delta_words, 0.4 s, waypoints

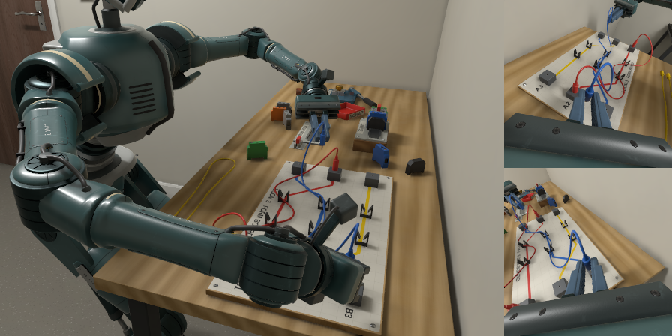R 141 393 476, 56 51 66, 76 1 -65, 12. L 179 395 963, 5 50 -87, -100 0 -6, 13. Base. Camera 498, 0 45 89, 100 -1 0

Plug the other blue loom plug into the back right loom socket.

R right 16 down 21 away 20 tipaway 0 close 12 L left 50 down 21 near 12 tipaway 0 close 13 B500500500
